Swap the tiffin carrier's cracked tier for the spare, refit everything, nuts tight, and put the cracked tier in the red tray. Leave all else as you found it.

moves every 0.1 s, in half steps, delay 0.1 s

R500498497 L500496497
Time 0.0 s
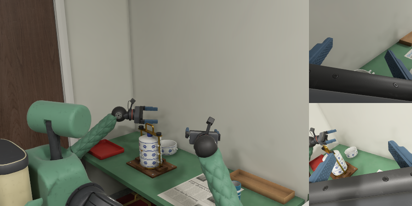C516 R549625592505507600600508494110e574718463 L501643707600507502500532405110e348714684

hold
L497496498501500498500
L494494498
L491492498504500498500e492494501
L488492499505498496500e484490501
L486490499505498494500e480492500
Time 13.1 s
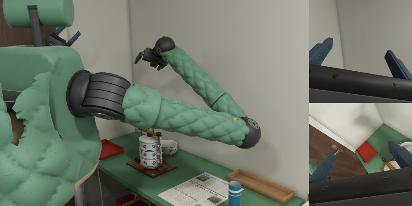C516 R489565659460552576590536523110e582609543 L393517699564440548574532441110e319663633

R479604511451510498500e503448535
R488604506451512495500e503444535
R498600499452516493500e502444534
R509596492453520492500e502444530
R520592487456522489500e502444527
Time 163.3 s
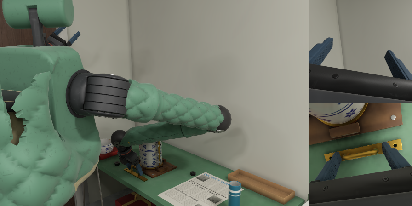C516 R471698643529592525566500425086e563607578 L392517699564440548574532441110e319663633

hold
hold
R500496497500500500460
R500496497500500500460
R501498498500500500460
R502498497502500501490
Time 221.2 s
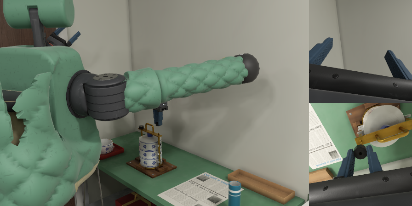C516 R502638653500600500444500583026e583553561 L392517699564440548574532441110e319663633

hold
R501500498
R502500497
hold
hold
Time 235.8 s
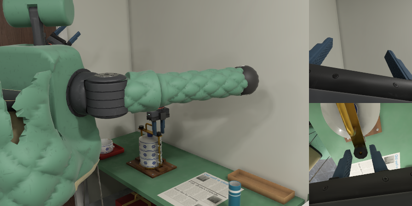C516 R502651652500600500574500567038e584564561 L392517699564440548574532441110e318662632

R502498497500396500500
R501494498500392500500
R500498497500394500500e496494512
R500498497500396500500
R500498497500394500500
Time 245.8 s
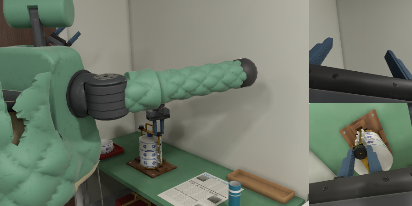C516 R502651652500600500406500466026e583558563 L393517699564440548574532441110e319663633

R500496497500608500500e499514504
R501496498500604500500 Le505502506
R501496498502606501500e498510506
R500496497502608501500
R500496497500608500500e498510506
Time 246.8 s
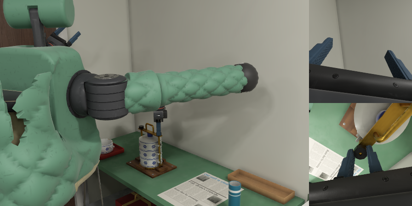C516 R502651653499600500508500600026e583561562 L393518699564440548574532441110e319663634

R501496496500606500500
R501496496500606500500
R501496496500606500500
R501496496500606500500e496516505
R501496496500604500500 Le502498501
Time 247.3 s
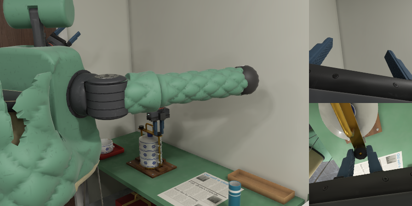C516 R502651653500600500589500546026e584564561 L392517699564440548574532441110e319663633

R501496496500606500500e495514506
R501496496500604500500 Le505504506
R501496496500606500500e497508508
R501496496500608500500 Le505504509
R501496496500604500500
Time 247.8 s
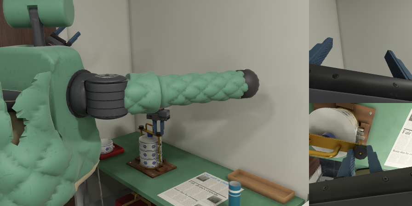C516 R502651653500600501586500450026e584567560 L392518699564440548574532441110e319664634

R500496497500608500500
R500496497500606500500
R500496497500606500500
R500496497499608502500e496518505
R500496497499598502500
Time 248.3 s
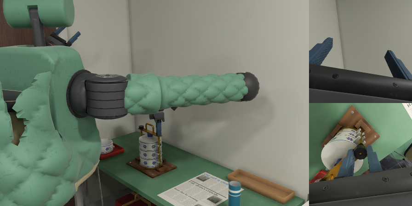C516 R502651652501600500504500400026e584570560 L393517699564440548574532441110e319663633

R500496497500562500500
R500496497500522500500
hold
hold
R500496497500500500512
hold
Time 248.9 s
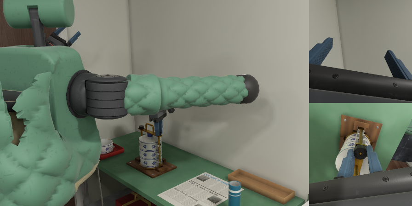C516 R502651652501600500458500409026e584572559 L393517699564440548574532441110e319663633

hold
hold
R500498497500492500500
R500498497500454500500e497498508
R502498497500416500500
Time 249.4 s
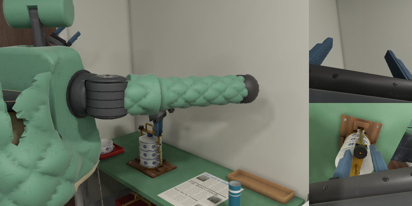C516 R502651652501600500460500408038e584572559 L392517699564440548574532441110e319663633

R502498497500396500500e495490509
R500498497500394500500
R498496499500394500500e497488510
R500498497500394500500 Le505502506
R501496498500392500500
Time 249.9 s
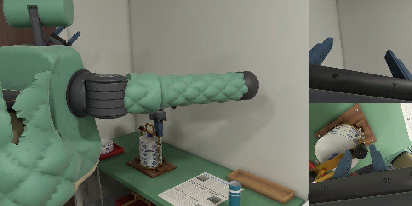C516 R502651652501600500548500412038e584568560 L392517699564440547574532441110e319663634

R500494497502392501500
R499500494500392500500
R501496496500394500500
R501498498500394500500e495494509
R501498498500392500500
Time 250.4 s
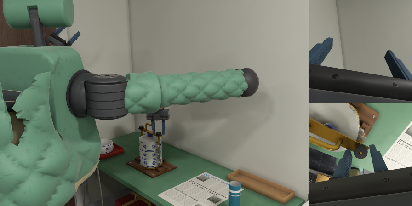C516 R502651652500600500600500494038e584566560 L392517699564440548574532441110e319663633

R500496497500394500500e495494509
R500498497500394500500 Le504502508
R500498497502394501500e495492509
R500498497500392500500
R501494498500396500500
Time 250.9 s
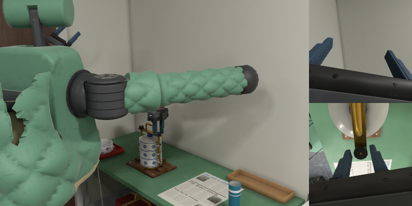C516 R502652652500600500557500582038e583563561 L392518699564440548574532441110e319663633

R501498496500392500500
R501498496500394500500e497492510
R500498497500396500500
R501496498500392500500
R502496497500392500500
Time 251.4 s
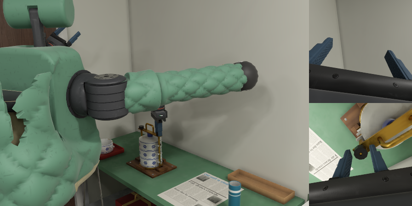C516 R502651652500600500462500593038e583560562 L392517699564440548574532441110e319663634

R501498496500394500500e494494511
R500498497500396500500
R500496497500394500500
R501498496500394500500
R502498497500392500500e495494509
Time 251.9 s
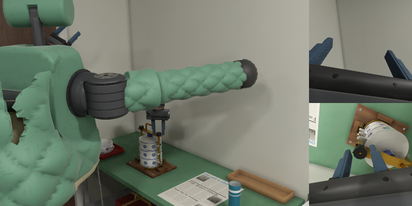C516 R502651652500600500402500518038e583558563 L392517699564440548574532441110e319663633

R501498498500400500500 Le504500505
R501496498500438500500
R501498496500480500500
R501494498
hold
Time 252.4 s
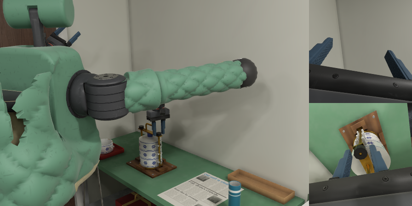C516 R502651652500600500413500451038e583557563 L392517699564440548574532441110e319663633

R500498497500500500462
hold
hold
hold
R500498497500508500500
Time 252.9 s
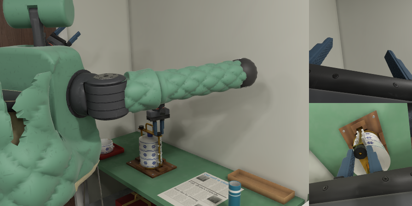C516 R502651652500600499413500451026e582557563 L392517699564440548574532441110e319663633

R500498497500544500500e498502506
R500498497500582500500 Le502500504
R500498497500596500500
R500498497500600500500e499514504
R500498497500604500500 Le502496501
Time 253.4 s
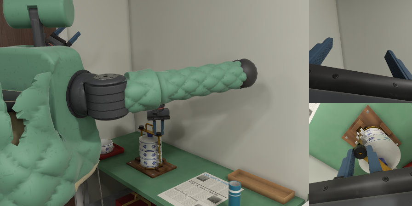C516 R502651652500600499400500499026e583558563 L392518699564440548574532441110e319663633

R500498497500602500500e499512504
R500498497500600500500
R500498497500600500500e498510506
R500498497500602500500
R500498497500604500500
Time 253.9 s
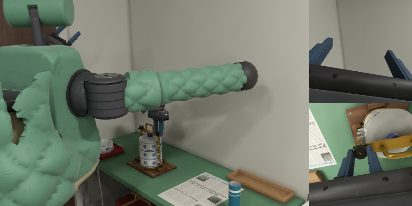C516 R502651652500600500442500582026e583560562 L393517699564440548574532441110e319663633

R500498497500604500500e498508506
R500498497500602500500
R500498497500602500500
R500498497500602500500
R500498497500602500500e496512505
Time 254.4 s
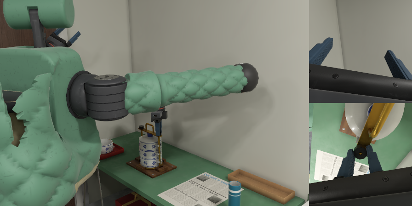C516 R502651653500600500535500594026e583562561 L392517699564440548574532441110e319663634

R500498497500602500500 Le498496496
R500498497500602500500e497510508
R500498497500600500500 Le505504509
R500498497500602500500
R500498497500600500500
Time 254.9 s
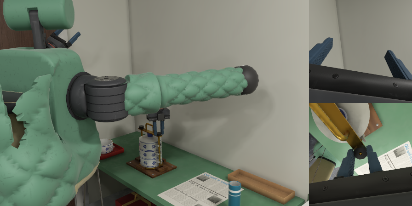C516 R502651653500600500597500523026e583564561 L392518699564440548574532441110e319663634

R500498497500602500500
R500498497502602501500
R500498497502602501500
R500498497500598500500e498518503
R500498497500562500500
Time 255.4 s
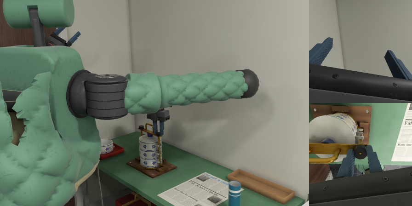C516 R502651653501600501576500435026e584568560 L393517699564440548574532441110e319663633

R500498497500524500500
hold
hold
R500498497500504500512
hold
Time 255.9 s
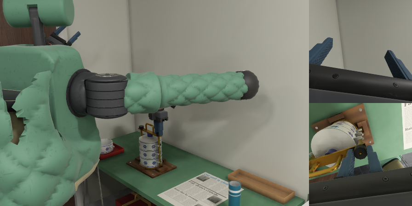C516 R502651653501600500556500417026e584568560 L392517699564440548574532441110e318662633

hold
hold
R502492497
R501476496
R499454494502500501500
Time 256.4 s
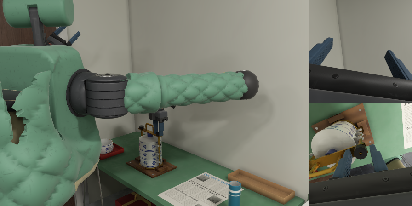C516 R502651653501600500555500416038e584568560 L392517699564440548574532441110e318662633

R498438486511500499500e507472488
R495430474519500495500e516464472
R492436461529500492500 Le504500505
R490446457535500491500
R490452454535500491500
